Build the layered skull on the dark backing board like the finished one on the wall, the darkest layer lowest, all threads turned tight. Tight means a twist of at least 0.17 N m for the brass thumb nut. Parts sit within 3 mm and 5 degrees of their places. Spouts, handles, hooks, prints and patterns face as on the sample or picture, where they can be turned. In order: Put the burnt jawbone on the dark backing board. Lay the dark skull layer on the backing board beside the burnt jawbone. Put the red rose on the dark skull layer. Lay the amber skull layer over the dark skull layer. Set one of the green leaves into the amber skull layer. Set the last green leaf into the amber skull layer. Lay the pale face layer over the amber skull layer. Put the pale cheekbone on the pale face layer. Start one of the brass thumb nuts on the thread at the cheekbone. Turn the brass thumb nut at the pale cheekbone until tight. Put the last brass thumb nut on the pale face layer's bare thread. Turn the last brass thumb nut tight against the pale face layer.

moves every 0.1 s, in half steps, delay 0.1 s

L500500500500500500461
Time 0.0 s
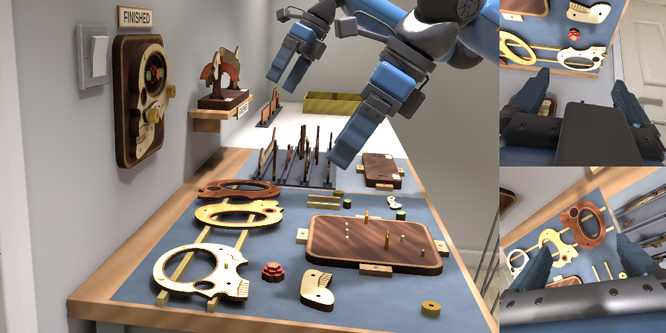C514 R518529546453588491539530587094e621505554 L532538424451587511476499403094e631509449

L500506502496506499500
L499516506487516497500
L500522508481524496500
L500526508478528495500
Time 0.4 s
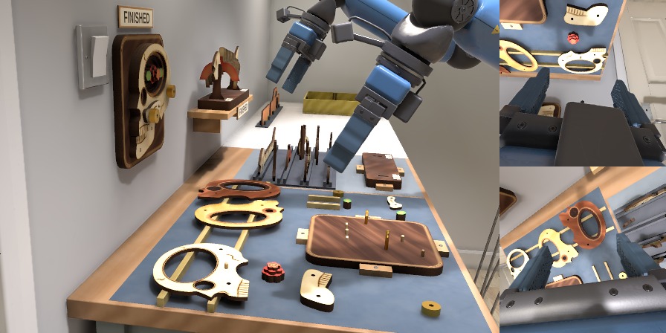C514 R518529546453588491539530587094e621505554 L532541425454588508465491407083e631509449

L500526508478528495500
L498526509480528494500
L498526509480528492500
L498526509480530492500
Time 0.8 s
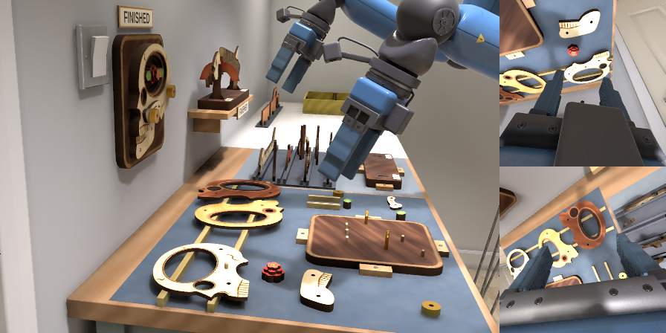C514 R518529547453588491539530587094e621505554 L532547426459591504448480417055e631509449

L500526510482530492500
L500526508482528492500
L498524509482528492500
L498526509482530492500
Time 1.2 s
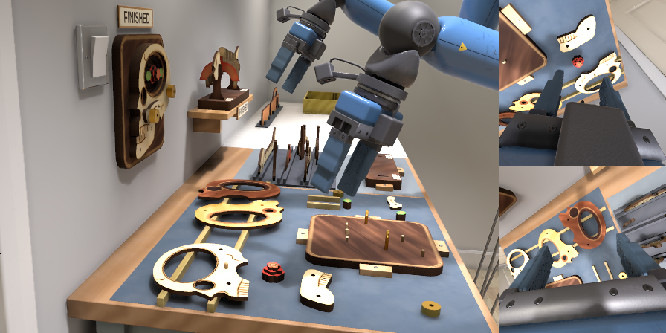C514 R518529546453588491539530587094e621505554 L531553429466594498427472437055e629509448

L500526508482530492500
L500526508482530492500
L500524508481530490500
L500524508483528490500
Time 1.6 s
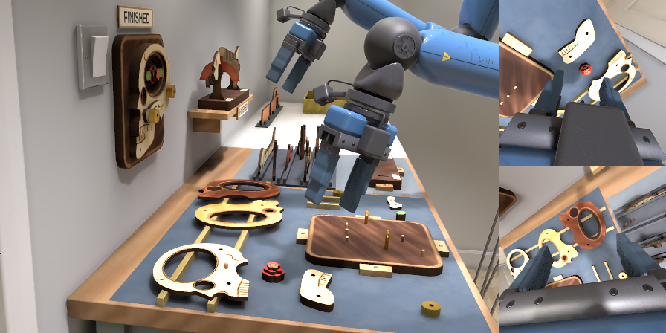C514 R518529546453588491539530587094e621505554 L531559430470595493414470458055e628509448

L498524509483528490500
L498526509483530490500
L500526508483530490500
L500524508483528490500
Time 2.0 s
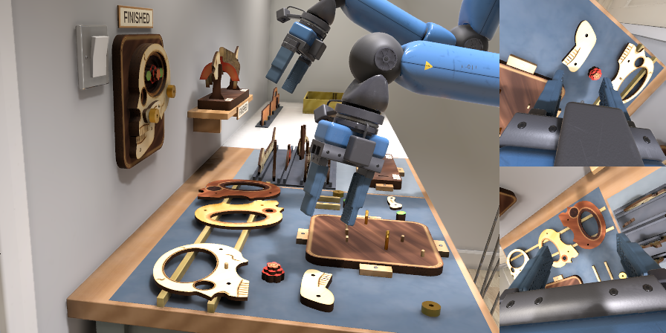C514 R518529546453588491539530587094e621505554 L531565432476596485405474486055e625509448

L500524508483528488500
L499524506483528488500
L497524507485530487500
L498526509484530485500
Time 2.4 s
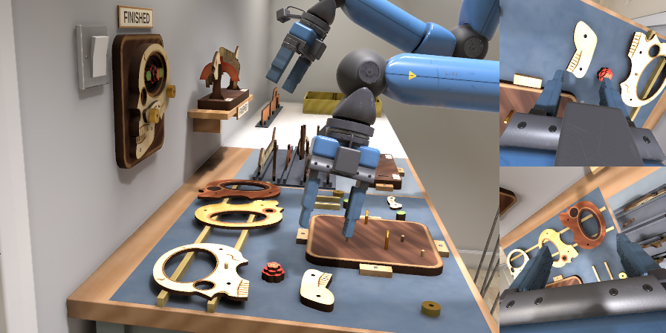C514 R518529546453588491539530587094e621505554 L531571434481596477402483510055e621508449

L499528506484528485500
L499528506486528485500
L499528504489524486500
L496528501491518490500
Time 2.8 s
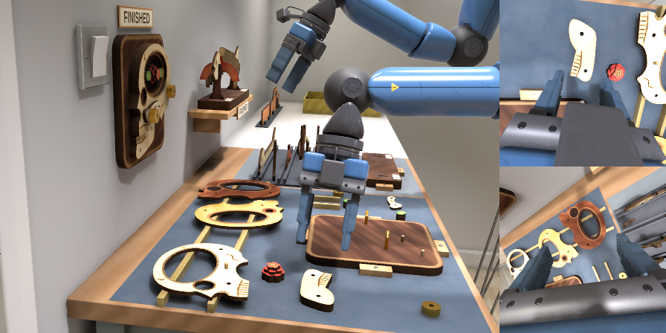C514 R518529546453588491539530587094e621505554 L530576435486595471405495530055e618508449

L500520498495510495500
L500506498498504499500
L500500500
hold
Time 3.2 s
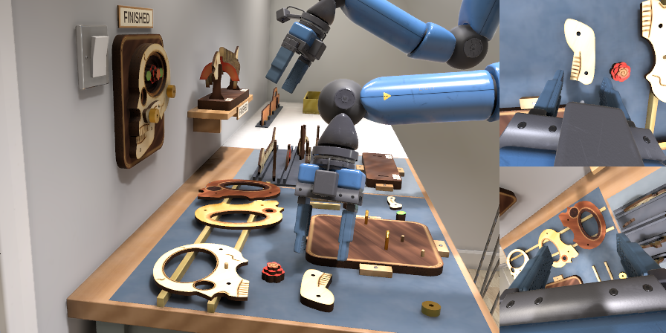C514 R518529546453588491539530587094e621505554 L530580435487594468407500537055e615508449

hold
L500508498
L499520494
L496526491
L496528491
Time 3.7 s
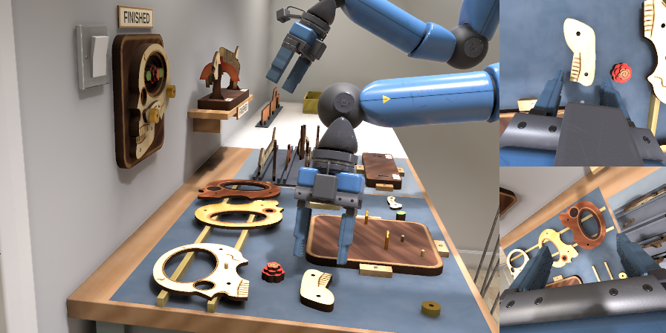C514 R518529547453588491539530587094e621505554 L530582435487594468407500537055e615508449

L496526491
L498520492
L499510496
hold
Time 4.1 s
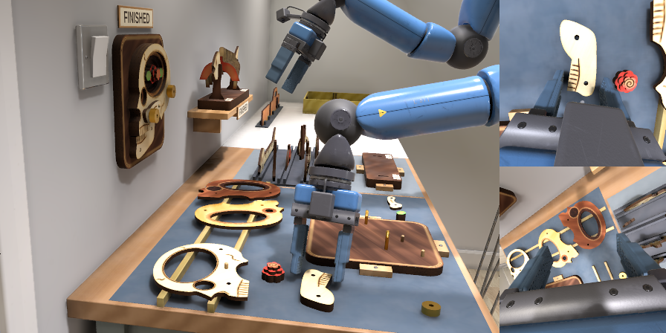C514 R518529546453588491539530587094e621505554 L529588433487594468407500536055e612507449

hold
L500500502500500500481
hold
hold
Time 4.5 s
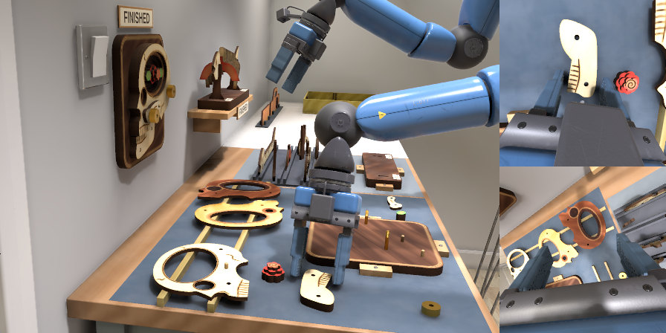C514 R518529546453588491539530587094e621505554 L529588433487594468407500536051e612507449

hold
hold
hold
L504482501501506498495
L509466502501514496500
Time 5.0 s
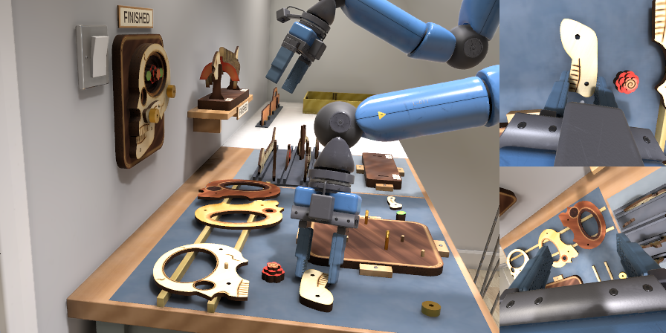C514 R518529546453588491539530587094e621505554 L529588433487594468407500536039e612507449

L515466505502524491500
L518472508503530487500
L519480510503534487500
L518484508504536489500
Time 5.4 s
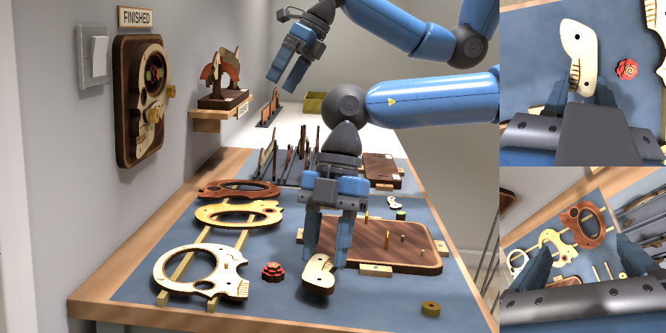C514 R518529546453588491539530587094e621505554 L532582434488595472415505552039e616508449

L520488508505534488500
L520488508505534488500
L521490509506536490500
L519490510504536491500
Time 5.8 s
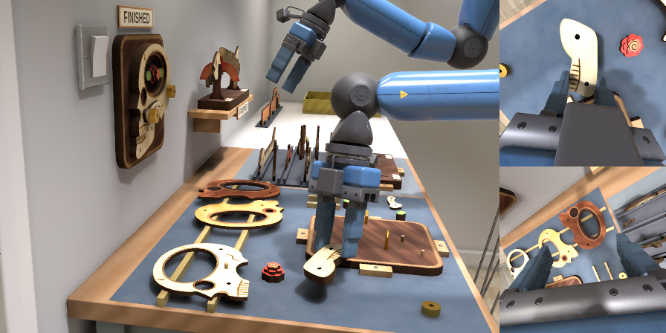C514 R518529546453588491539530587094e621505554 L537578436490597479435509576039e622508449

L518490508504536491500
L521492509506536492500
L520494508504534493500
L518494508504536493500
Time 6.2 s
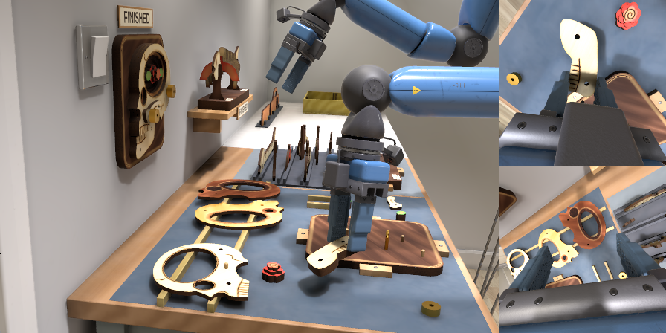C514 R518529546453588491539530587094e621505554 L541576438491599486459509591039e626509449

L519494510506536492500
L521492509507536494500
L520492508505536495500
L518494508505536497500
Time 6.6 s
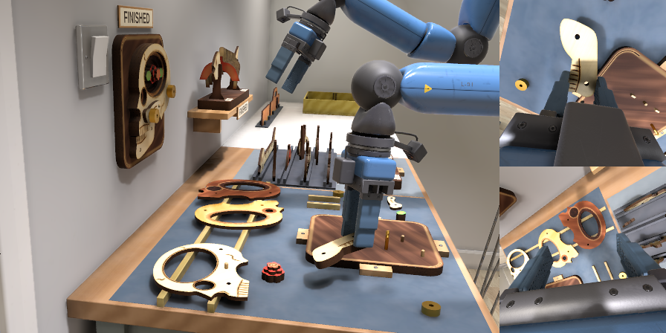C514 R518529546453588491539530587094e621505554 L545575440493599493487507599039e629509449

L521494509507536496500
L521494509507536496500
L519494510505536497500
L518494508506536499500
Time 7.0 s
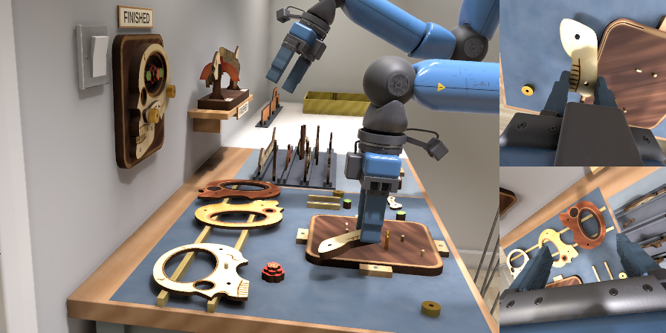C514 R518529546453588491539530587094e621505554 L549574442495600498511502599039e632509449

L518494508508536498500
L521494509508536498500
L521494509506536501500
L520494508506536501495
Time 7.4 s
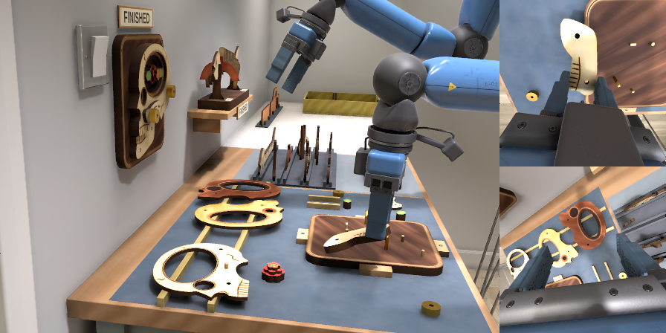C514 R518529546453588491539530587094e621505554 L553572444496600505539497592034e635509449

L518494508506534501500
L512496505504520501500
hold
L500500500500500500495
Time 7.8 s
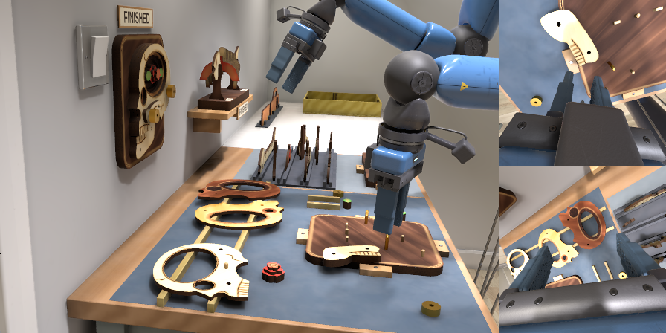C514 R518529546453588491539530587094e621505554 L557571445497599510559493580029e638508450

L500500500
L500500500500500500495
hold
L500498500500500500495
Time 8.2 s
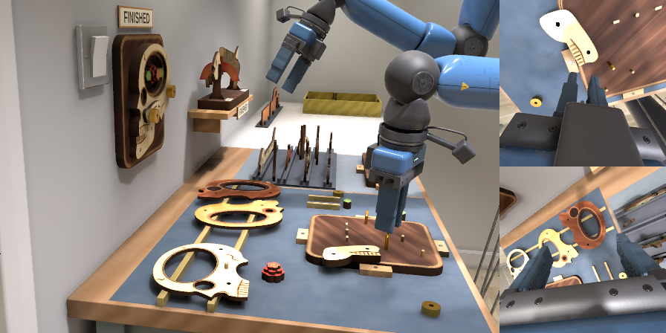C514 R518529546453588491539530587094e621505554 L557571445497599510559493580019e638508450

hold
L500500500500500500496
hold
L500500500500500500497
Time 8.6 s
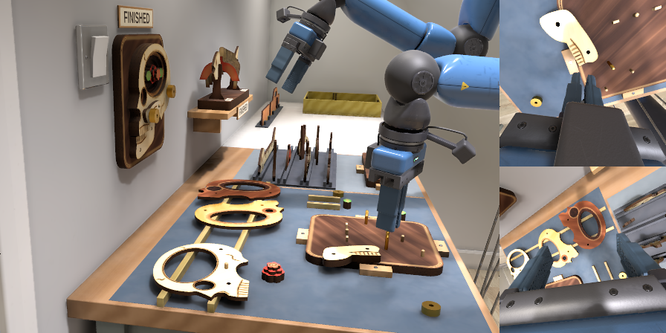C514 R518529546453588491539530587094e621505554 L557571445497599510559493580009e638508450

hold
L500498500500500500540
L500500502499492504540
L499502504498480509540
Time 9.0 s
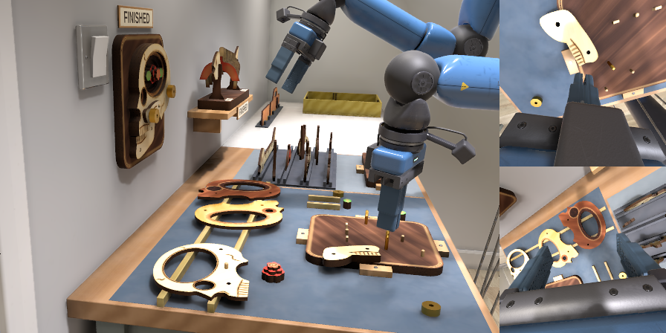C514 R518529546453588491539530587094e621505554 L557571445497599510559493580003e638508450

L497504507498474511540
L498504509499470513540
L496504509499468513529
L496504509499470515500
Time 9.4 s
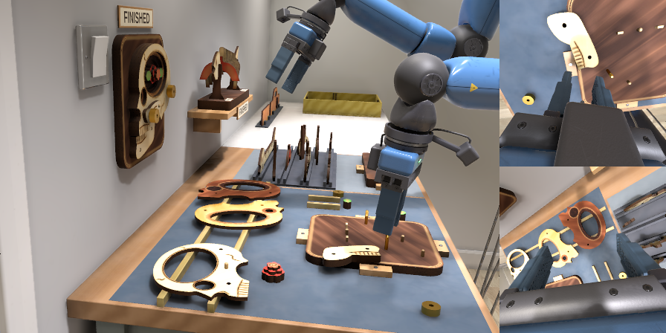C514 R518529546453588491539530587094e621505554 L557572447488599507543498590040e643508450

L496506507499470515500
L497506507501470514500
L496506507504470516500
L496508509504470516500
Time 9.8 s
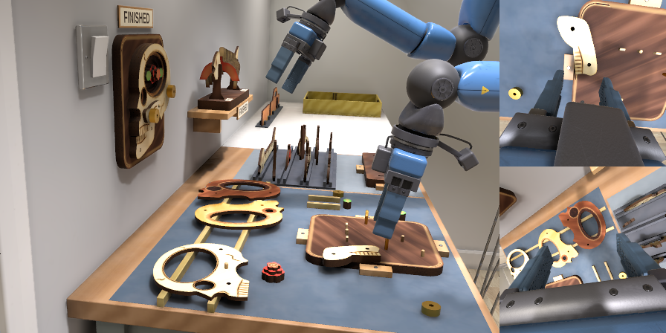C514 R518529546453588491539530587094e621505554 L556573448476597503521502598055e649507449

L494510508503474514500
L495514505502480510500
L495512503501488506500
L496504501501496504500
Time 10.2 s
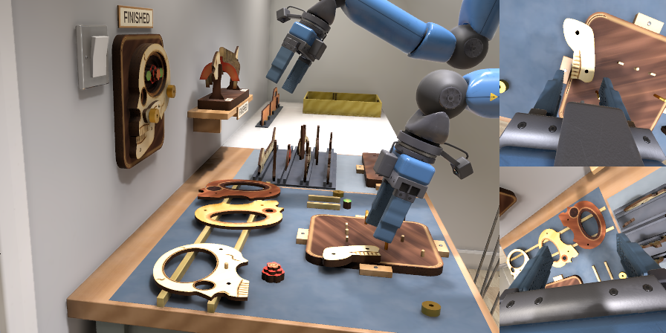C514 R518529546453588491539530587094e621505554 L554576450467594500501501600055e653506448

hold
hold
L496512501
L492526500500498500500
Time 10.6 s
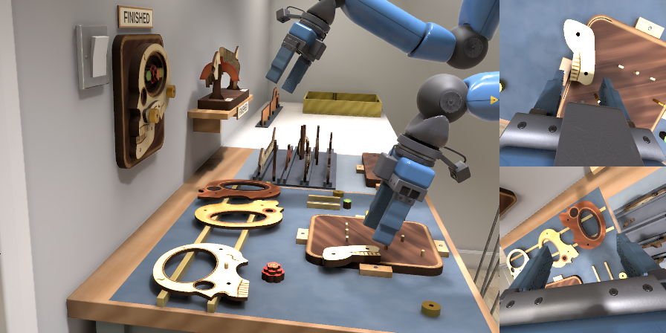C514 R518529546453588491539530587094e621505554 L554577450465594499499500600055e652506448

L490530500
L490528500
L492522500
L494514499
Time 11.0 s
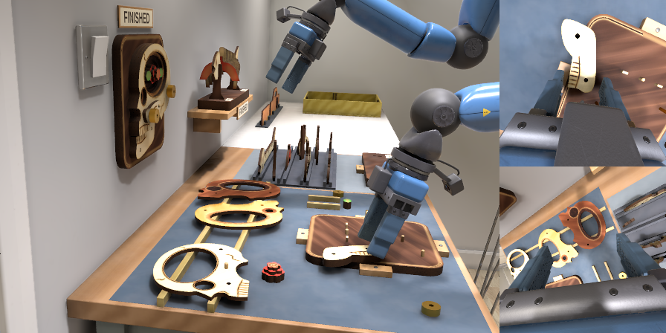C514 R518529546453588491539530587094e621505554 L552583450465594499498500600055e649507448

L498508500
hold
hold
L502498500500500500481
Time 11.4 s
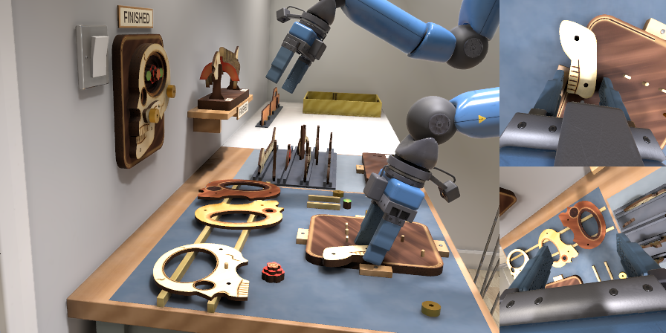C514 R518529546453588491539530587094e621505554 L551585450465594499498500600055e648507448

hold
L500500500
hold
hold
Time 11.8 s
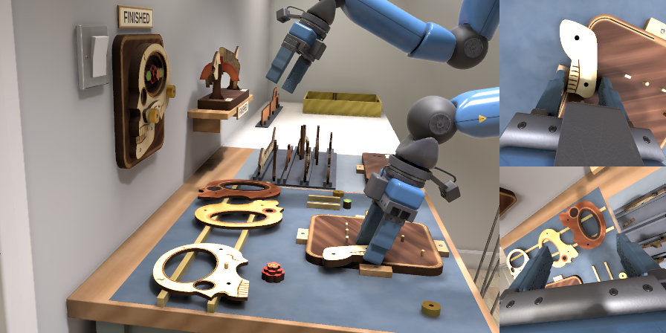C514 R518529546453588491539530587094e621505554 L551585450465594499498500600045e648507448

hold
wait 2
L502478500500504498505
L504458499500510498500
L511456502497520497500
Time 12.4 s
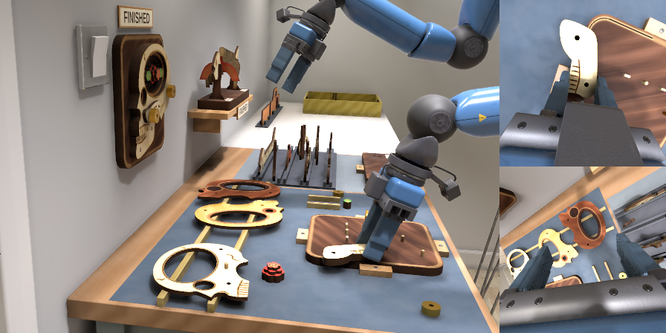C514 R518529546453588491539530587094e621505554 L551583450465594499499500600039e648507448

L515462503496530493500
L515470501496534493500
L515478501496534493500
L515484503498536492500
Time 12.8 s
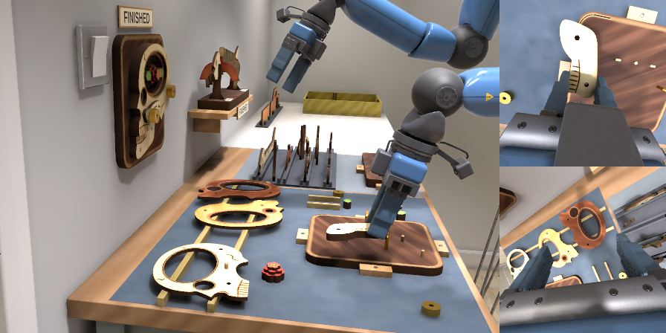C514 R518529547453588491539530587094e621505554 L554574451470595505523502597039e651506449

L517486502499536494500
L517488502499536496500
L517490502499536496500
L517492502499536496500
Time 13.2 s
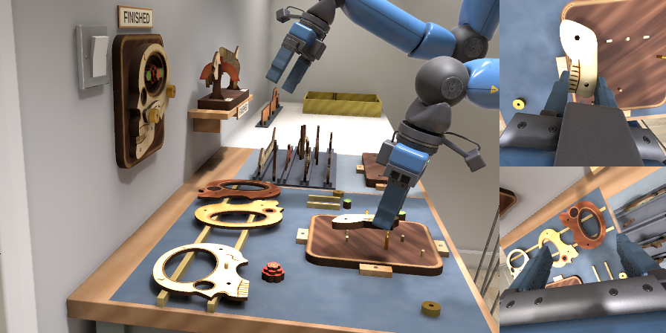C514 R518529546453588491539530587094e621505554 L558571451477597511549502587039e651506450

L517492502499536496500
L516494500499536496500
L515494503501536496500
L515496503501536498500
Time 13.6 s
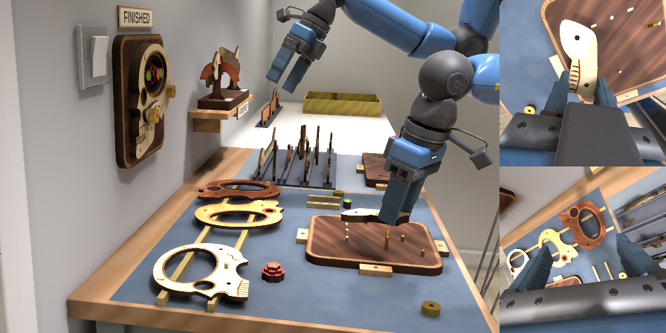C514 R518529546453588491539530587094e621505554 L561570451482597515569501572039e651506451

L517496502504536499500
L517496502504536499500
L516498500504536499500
L516500500504536499500
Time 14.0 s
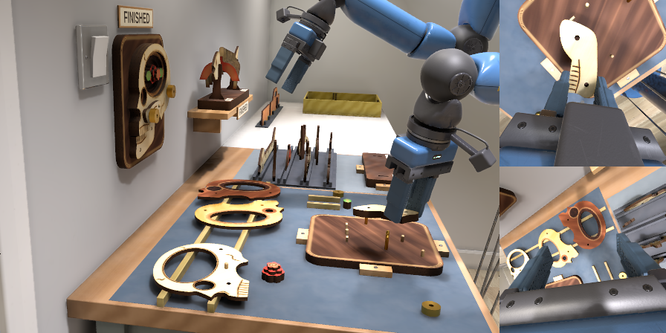C514 R518529546453588491539530587094e621505554 L565569452489597522586498550039e650506452

L517500502504536501500
L515504503504536501500
L517508502506536501500
L517510502507536503500
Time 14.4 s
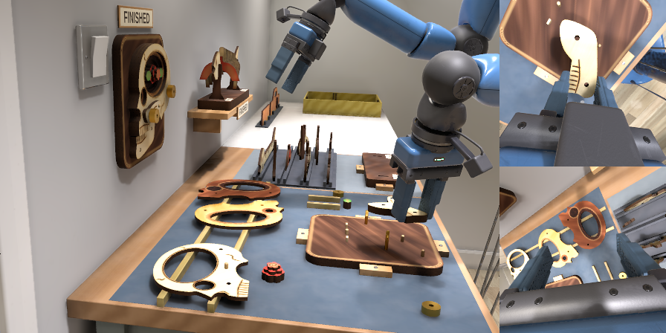C514 R518529546453588491539530587094e621505554 L568569452496596527597498524039e649507453

L517516502507534504500
L517530502507532503500
L513540501507528503500
L508540500505518503500
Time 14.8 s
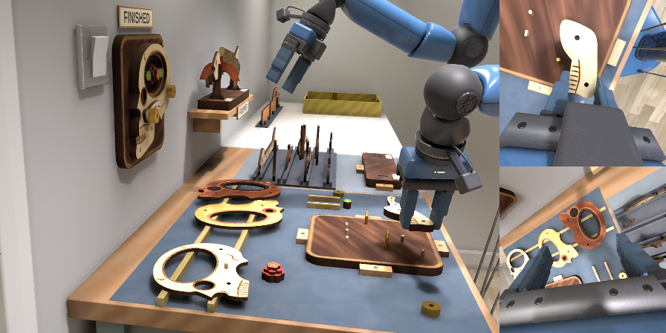C514 R518529546453588491539530587094e621505554 L572574453502594533600499497039e648507453

L502534500
L500520500500502500500
hold
hold
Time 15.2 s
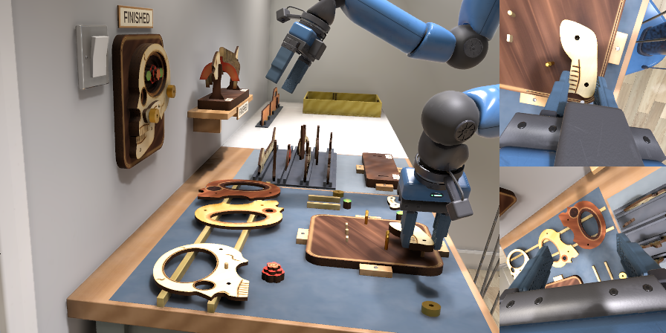C514 R518529546453588491539530587094e621505554 L573581453504594535599500489039e646507453

hold
hold
L500502500
L502506500
L500508500
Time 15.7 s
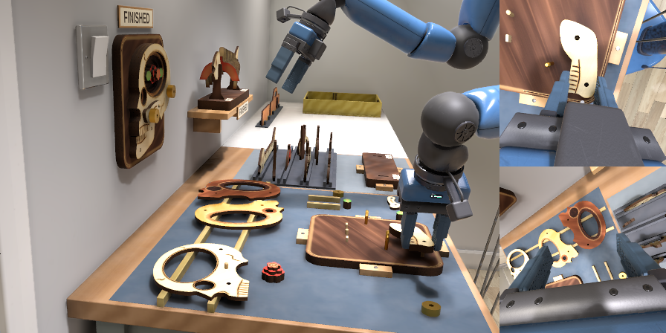C514 R518529546453588491539530587094e621505554 L573582453504594535599500489039e646507453

L500508500
L500508500
L500510500
L500510500
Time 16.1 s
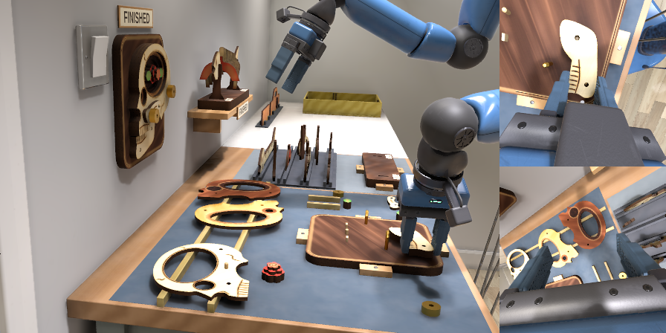C514 R518529546453588491539530587094e621505554 L573584453504594535599500489039e645507453

L502508500
L502504500
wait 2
L500500500500500500510
L500500500500500500509
hold
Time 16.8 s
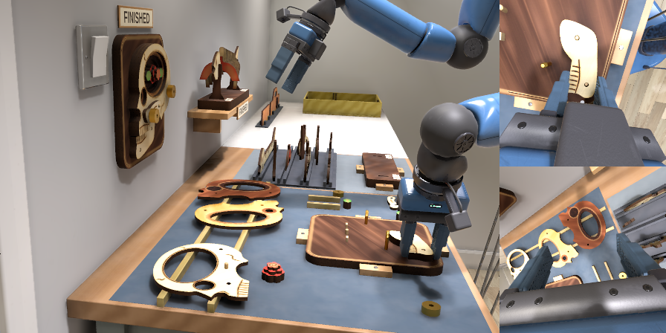C514 R518529547453588491539530587094e621505554 L573585453504594535599500489039e645507453

hold
hold
hold
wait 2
R499508496493512497475 L494482493495496503500
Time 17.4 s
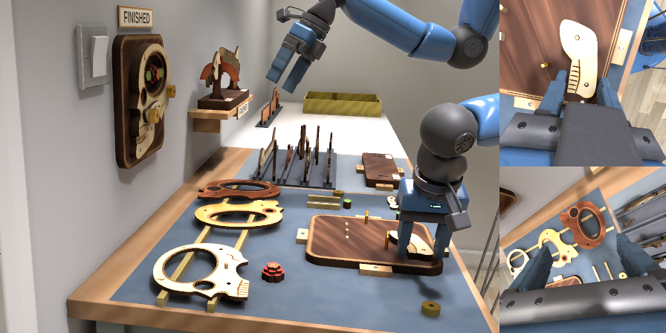C514 R518529546453588491539530587094e621505554 L573585453504594535599500489048e645507453

R498518492486524495500 L487462487489490505500
R498522490485530495500 L478456485483484508500
R496524491484532494500 L470460487480478513500
R497526488484532494500 L467464489479476515500
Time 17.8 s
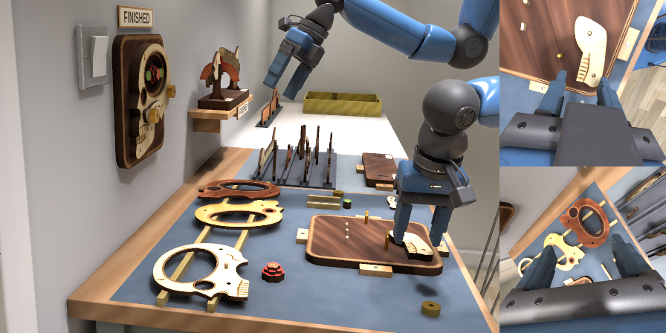C514 R517533545454589491555536575074e621505554 L569577450496597525600505498048e648507453

R497522488484532494500 L465468490479474515500
R497524488484532494500 L463468490481472515500
R495524489484532494500 L461464491483470516500
R496524491484532494500 L457460492489468515500
